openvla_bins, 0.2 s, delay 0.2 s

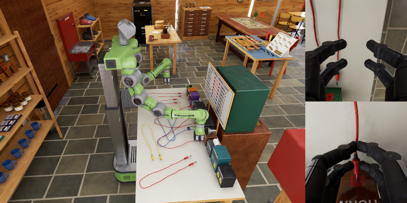R 349 299 1429, 3 82 57, -2 -57 82, 0, tips 19 -3 145, 18 6 147, -18 11 145, -18 -11 145. L 152 -198 2040, 2 82 57, -5 -57 82, 30, tips 18 23 147, 18 -23 147, -18 -23 147, -18 23 147. Base. Camera 1918, -3 -82 -57

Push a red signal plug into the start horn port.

133 127 128 128 128 128 0 128 128 128 128 128 128 128 128 128 128 128 128 128 128 128 128 128 128 61 128 128 128 128 128 128 128 128 128 128 128 128 128 128 128
